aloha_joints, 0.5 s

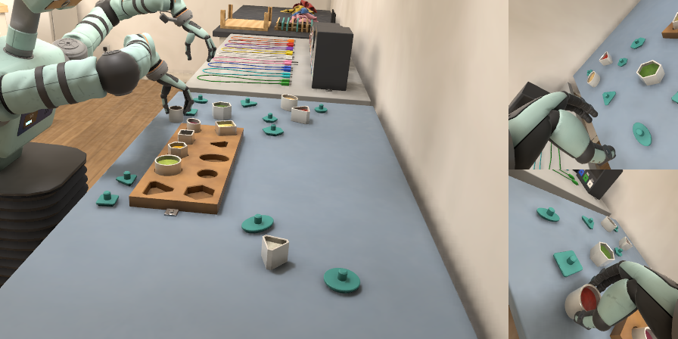R joints 123 22 -75 99 97 -101 117, 477 154 34, -1 0 -100, 94 35 -1, 34, tips 12 15 104, 19 62 105, 4 62 105. L joints 100 114 -56 117 121 -85 59, 504 378 140, 0 0 -100, -100 0 0, 49, tips 13 -9 104, 18 -70 105, 4 -70 105. Torso joints 98. Base. Camera 771 -1134 463, -4 91 -42, 100 7 5
[1.737, 1.986, -0.985, 2.042, 2.117, -1.479, 1.028, 0.61, 0.013, -0.009, 0.104, 0.018, -0.070, 0.105, 0.004, -0.070, 0.105, 2.138, 0.379, -1.303, 1.720, 1.699, -1.768, 2.042, 0.43, 0.012, 0.015, 0.104, 0.019, 0.062, 0.105, 0.004, 0.062, 0.105, 0.098, 0.000, 0.000, 0.000]

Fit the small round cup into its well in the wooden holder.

[1.738, 1.987, -0.985, 2.043, 2.118, -1.480, 1.029, 0.61, 0.013, -0.008, 0.104, 0.018, -0.070, 0.105, 0.004, -0.070, 0.105, 2.177, 0.406, -1.277, 1.712, 1.758, -1.785, 2.020, 0.24, 0.015, 0.043, 0.096, 0.017, 0.044, 0.100, 0.004, 0.052, 0.102, 0.098, 0.000, 0.000, 0.000]
